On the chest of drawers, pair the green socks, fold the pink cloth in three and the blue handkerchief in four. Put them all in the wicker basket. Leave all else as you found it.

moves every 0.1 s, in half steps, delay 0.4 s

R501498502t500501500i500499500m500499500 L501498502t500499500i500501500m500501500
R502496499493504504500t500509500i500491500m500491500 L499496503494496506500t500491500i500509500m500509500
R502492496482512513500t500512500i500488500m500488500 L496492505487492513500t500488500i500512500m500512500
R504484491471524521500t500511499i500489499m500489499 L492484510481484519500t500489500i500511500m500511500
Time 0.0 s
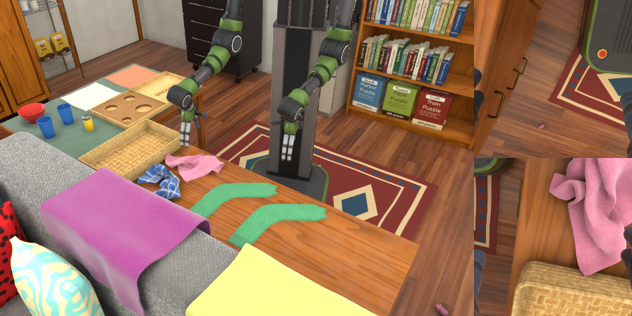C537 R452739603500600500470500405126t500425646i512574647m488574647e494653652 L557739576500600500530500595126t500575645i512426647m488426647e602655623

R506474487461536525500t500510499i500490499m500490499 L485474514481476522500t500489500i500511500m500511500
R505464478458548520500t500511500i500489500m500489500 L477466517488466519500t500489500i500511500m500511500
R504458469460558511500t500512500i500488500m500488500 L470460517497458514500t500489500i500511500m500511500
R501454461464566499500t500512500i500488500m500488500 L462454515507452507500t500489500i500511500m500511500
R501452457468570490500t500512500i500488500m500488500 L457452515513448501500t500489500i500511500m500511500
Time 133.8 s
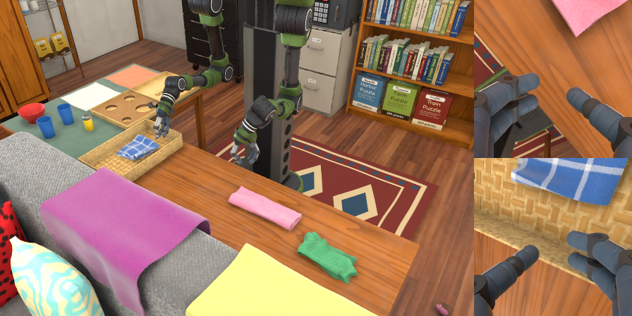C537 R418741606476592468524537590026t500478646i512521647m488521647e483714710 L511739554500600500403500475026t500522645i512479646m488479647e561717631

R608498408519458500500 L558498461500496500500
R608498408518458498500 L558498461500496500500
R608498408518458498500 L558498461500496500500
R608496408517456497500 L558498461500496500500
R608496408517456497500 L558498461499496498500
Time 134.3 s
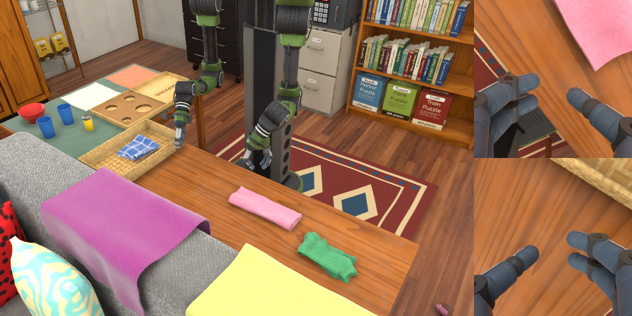C537 R441741586482595477496523597026t500478646i512521647m488521647e472716698 L523739545500600500404500472026t500522645i512479646m488479647e560717628

R605496408516456495500 L558498461499494498500
R605496408514458496500 L558498461
R606496409514458496500 L558498461500496500500
R606496409513458494500 L558498461500496500500
R606498409515456493500 L558498461500496500500
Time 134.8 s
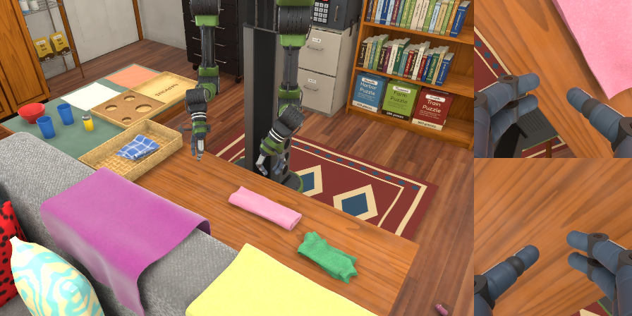C537 R466741564489598486463509592026t500478646i512521647m488521647e469714670 L537739536500600500405500469026t500522645i512479646m488479647e559716621

R604500410512458493500 L558498461499496498500
R599512414512460493500 L558498461499496498500
R591530423509464492500 L556496462499496498500
R574546437507470493500 L551498465500496500500
R554554454504478495500 L541498472
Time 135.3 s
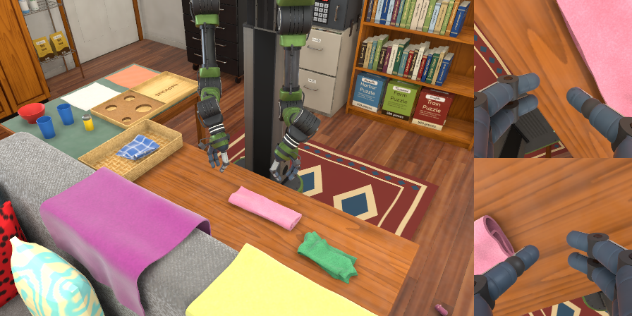C537 R486741546495600494439502579026t500478646i512521647m488521647e473707650 L548739528499600500406499466026t500522645i512479646m488479647e560716614

R532546472502486496500 L529498482500498500500
R514528489
L506496498
hold
hold
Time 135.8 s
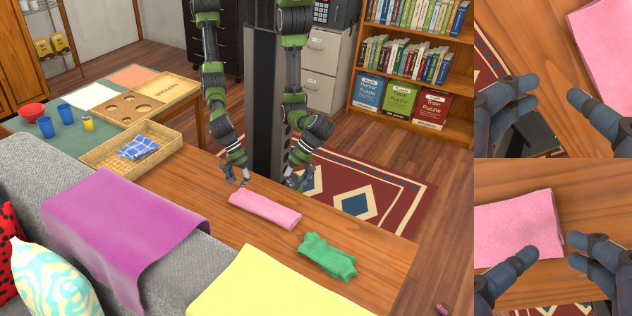C537 R503750531500600501422499562026t500478646i512521647m488521647e479690628 L559739519499600500407500463026t500522645i512479646m488479647e563714606

hold
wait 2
L498498504
R498498504
hold
hold
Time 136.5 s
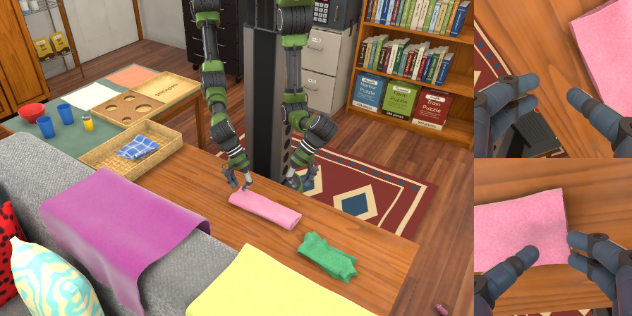C537 R504751531500600500421500562026t500478646i512521647m488521647e479690627 L560739519500600500407500463026t500522645i512479646m488479647e564714605

hold
R500516500t500496500i500504500m500504500
R500536500t500492500i500508500m500508500
R500550500
R500552500498500501500
R500544500
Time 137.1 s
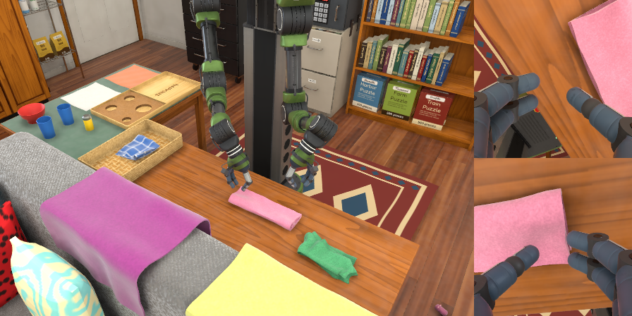C537 R503752531500600500421500562028t500477646i512522647m488522647e479690627 L560739519500600500407500463026t500522645i512479646m488479647e563714605

R499534503
R499518503
hold
hold
L498498501
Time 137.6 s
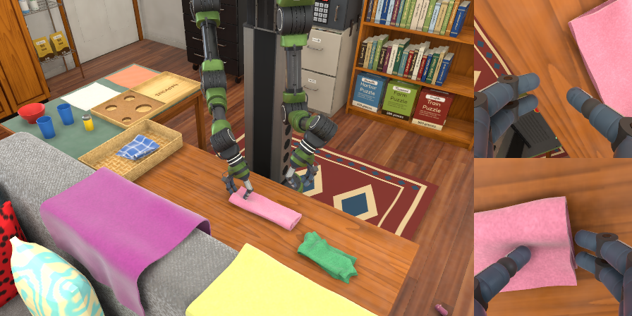C537 R504762530500600500421500562042t500470645i512529647m488529647e479687625 L560739519500600500407500463026t500522645i512479646m488479647e563714605

hold
Rt500498501
Rt500504501i500494500m500494500
hold
Rt500505500i500494500m500494500
Rt500506500i500494500m500494500
Rt500506500i500494500m500494500
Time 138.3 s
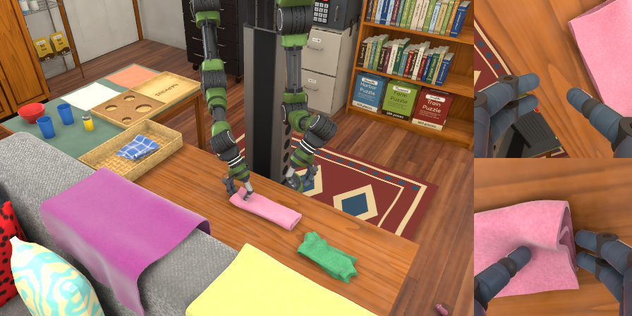C537 R504762530500600499421501562041t500471645i512529647m488529647e479687625 L560738519500600500407500463026t500522645i512479646m488479647e563714605

Rt500506500i500494500m500494500
Rt500506500i500494500m500494500
Rt500501500i500494500m500494500
Ri500494500m500494500
Ri500494499m500494499
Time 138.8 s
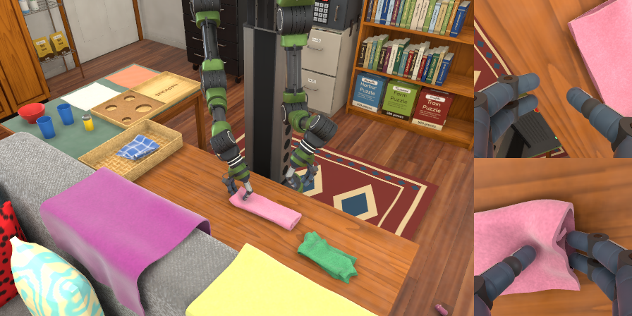C537 R504762530501600499421501562026t500476646i512520647m488520647e479687625 L560738519500600500407500463026t500522645i512479646m488479647e563714605

Ri500494499m500494499
R499506506i500494500m500494500
Ri500495500m500495500
Ri500494500m500495500
Ri500493499m500494499
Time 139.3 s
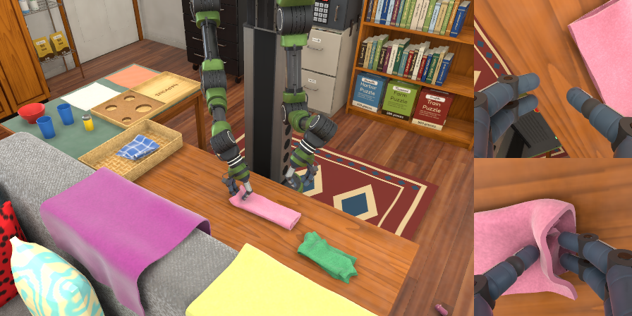C537 R504762530500600499421501562017t500477646i512512647m488512647e479687625 L560738519500600500407500463026t500522645i512479646m488479647e563714605

Ri500492499m500493499
Rt500502499i500497498m500498499
Rt500507498i500494497m500496498
Rt500511497i500492496m500493497
Rt500513496i500490495m500492496
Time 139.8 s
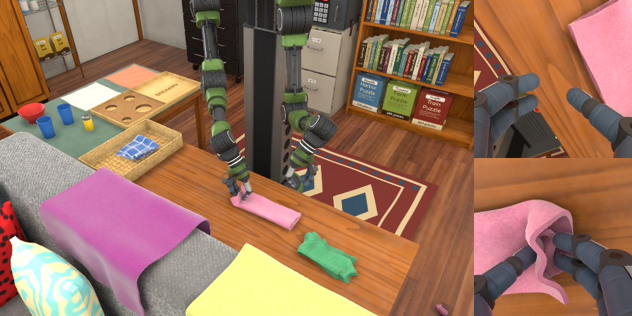C537 R504762530500600499421501562013t500477646i512508648m488506647e479687625 L560738519500600500407500463026t500522645i512479646m488479647e563714605

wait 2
Ri500491496
R499488506500502500500
R499462503497506499500
R500430500494512499500
R502398496489516498500
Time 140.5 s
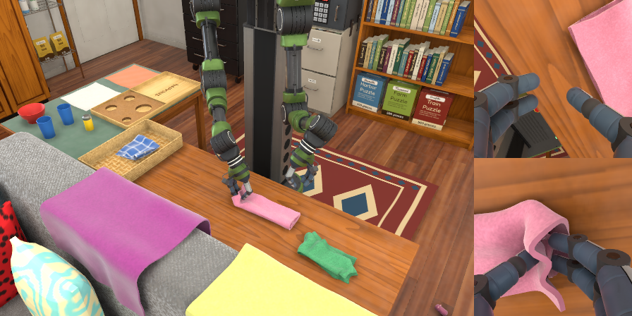C537 R504762530500600499421501562005t500481644i512504646m488502646e479687625 L560738519500600500407500463026t500522645i512479646m488479647e563714605

R504378495489520498500
R504366495488522496500
R505362492488522496500
R506362494488522496500
R505360492487522494500
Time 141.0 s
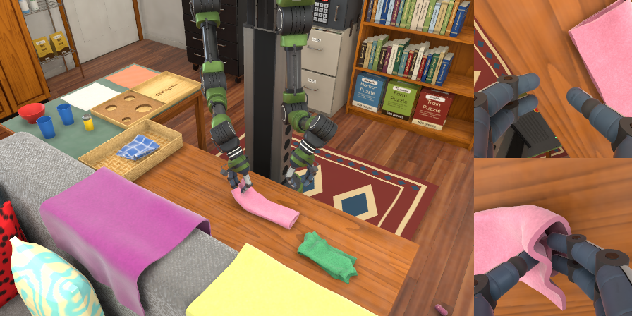C537 R504748529501600494427505568004t500482644i512503646m488503646e479692630 L560738519500600500407500463026t500522645i512479646m488479647e563714605

R506360494487524494500
R503360493489524493500
R503362493489524493500
R491364496489524493500
R471370502487526494500
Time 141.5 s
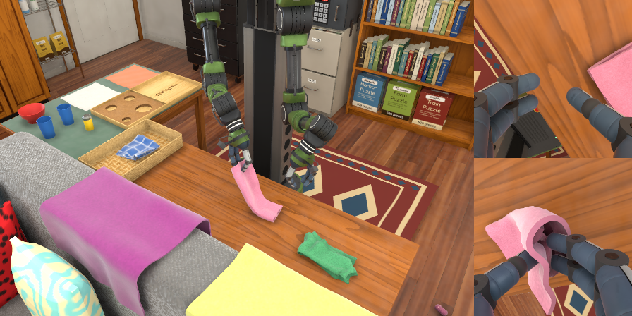C537 R505719527503599484439514578004t500481644i512503646m488503646e480693631 L560738519500600500407500463026t500522645i512479646m488479647e563714605

R440390510486528497500
R409416517487530499500
R387448527486530500500
R373472531481528500500
R368486534482526502500
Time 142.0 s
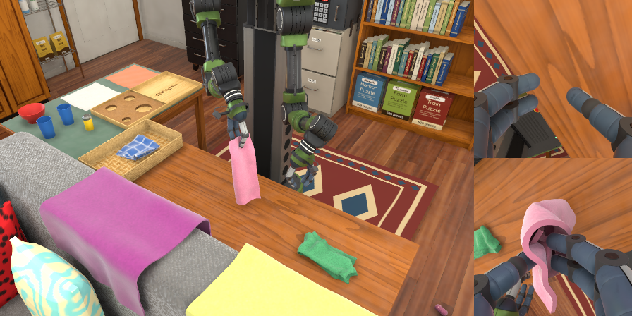C537 R501691526504597475455524586004t500482644i512503646m488503646e481689627 L560739519500600500407500463026t500522645i512479646m488479647e563714605

R368492534490526504500
R367494532498526504500
R367494530505526504500
R366496531504526502500
R367494532499526503500
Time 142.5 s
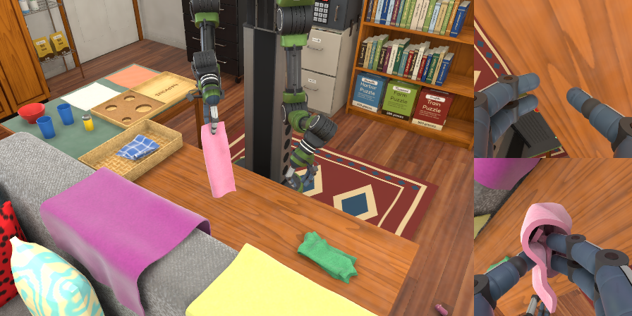C537 R476684531498593464473534590004t500482644i512502646m488502646e471695632 L560738519500600500407500463026t500522645i512479646m488479647e563714605

R365494533495526503500
R366494535493524504500
R367496532492524503500
R367496532492524503500
R367494532489524502500
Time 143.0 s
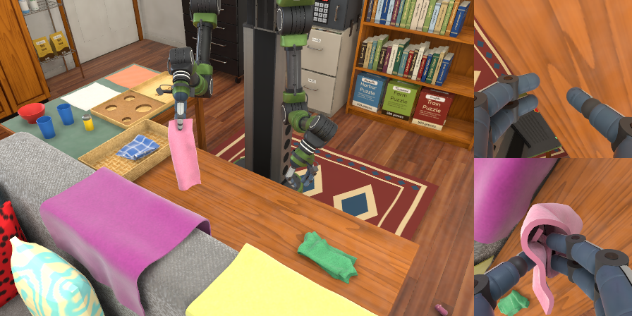C537 R450684536490593466488533594004t500482644i512503646m488503646e463696634 L560739519500600500407500463026t500522645i512479646m488479647e563714605

R367494532489524502500
R367494532489524502500
R365494533489526502500
R366494535489526502500
R368494534489524502500
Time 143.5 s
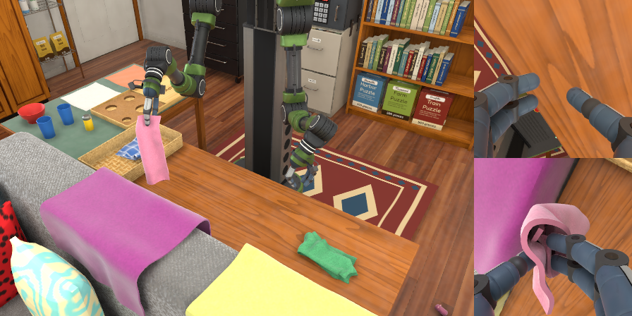C537 R419683543482591462506539592003t500482644i512502646m488503646e451698640 L560739519500600500407500463026t500522645i512479646m488479647e563714605

R371494532489522502500
R374496530488522503500
R389496527489520502500
R409496525491516501500
R436496519493512500500
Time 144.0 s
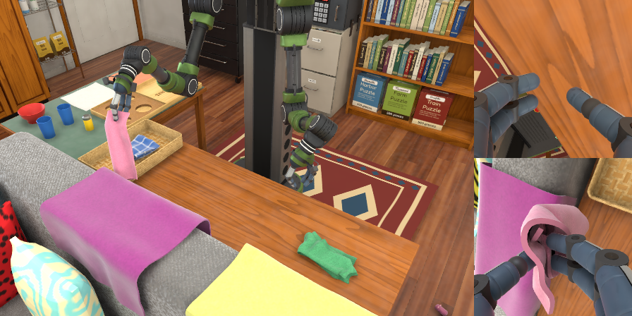C537 R393682549475588460520545587003t500482644i512502646m488503646e444698643 L560738519500600500407500463026t500522645i512479646m488479647e563714605

hold
R487498506
hold
hold
hold
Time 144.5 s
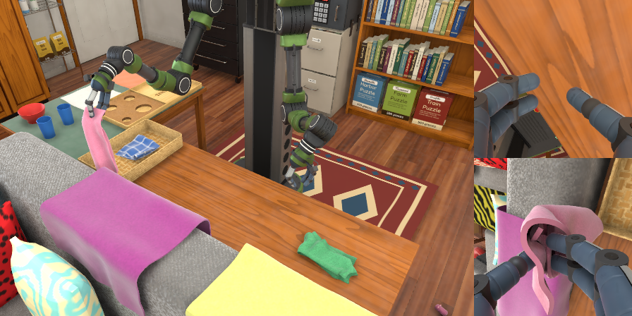C537 R373682554470585458530551581003t500482644i512502646m488503646e436696646 L560738519500600500407500463026t500522645i512479646m488479647e563714605

hold
hold
hold
hold
R503524505505500497500
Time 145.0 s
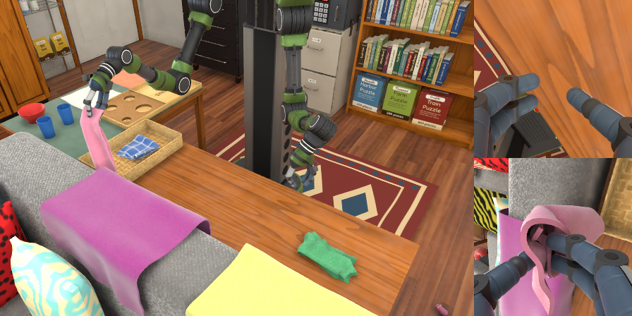C537 R372681554469585457530551581003t500482644i512502646m488503646e435696646 L560738519500600500407500463026t500522645i512479646m488479647e563714605

R505552508512500493500
R510584515518502487500
R513600525521502484500
R528602544516502488500
R542596563509500492500
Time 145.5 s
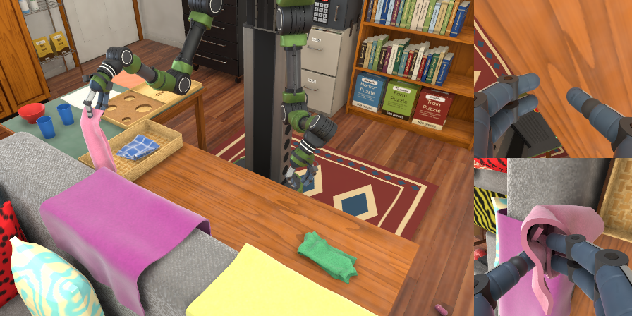C537 R373685554471587460531548582003t500482644i512502646m488503646e436697647 L560738519500600500407500463026t500522645i512479646m488479647e564714605

R557584582
R564574590502500499500
R565574591505500497500
R562578586512500493500
R557586582516500488500
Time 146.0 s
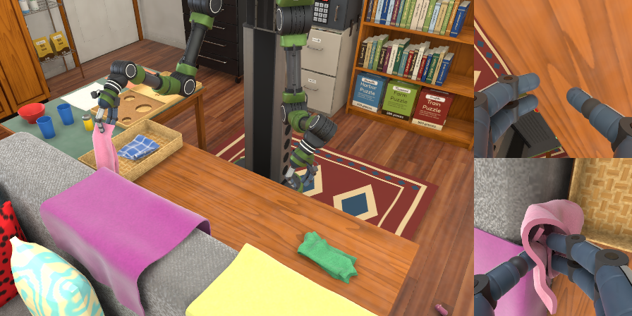C537 R378704562477592469535538586003t500482644i512502646m488503646e440702652 L560739519500600500407500463026t500522645i512479646m488479647e563714605

R555590579519500485500
R555592579521500484500m500493497
R555592579521500484500
R555590579521500484500
R556590578519500485500
